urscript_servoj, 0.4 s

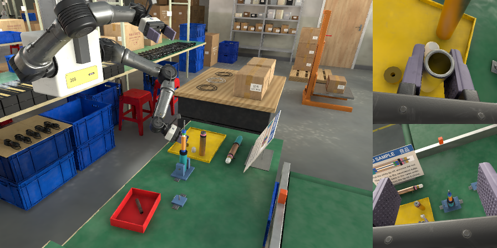R joints 122 9 -90 103 58 -102 -81, 518 37 1361, 89 -17 -42, -19 -98 0, 94. L joints 67 30 -120 96 -7 -80 -55, 561 188 812, 88 21 -42, 23 -97 0, 26. Torso joints 376. Base. Camera 1030 -935 1496, -34 83 -44, 92 40 3
servoj([2.1314, 0.1527, -1.5792, 1.8008, 1.0146, -1.7740, -1.4210]) # right
rq_move(0) # right
servoj([1.1719, 0.5253, -2.0924, 1.6822, -0.1163, -1.3892, -0.9579]) # left
rq_move(184) # left
set_torso([0.376])
set_base([0.000, 0.000, 0.0000])

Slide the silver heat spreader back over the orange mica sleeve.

servoj([2.1314, 0.1522, -1.5793, 1.7996, 1.0143, -1.7736, -1.4213]) # right
servoj([1.1920, 0.5399, -2.0853, 1.7170, -0.1031, -1.4011, -0.9758]) # left
rq_move(200) # left
set_base([0.000, 0.000, -0.0003])
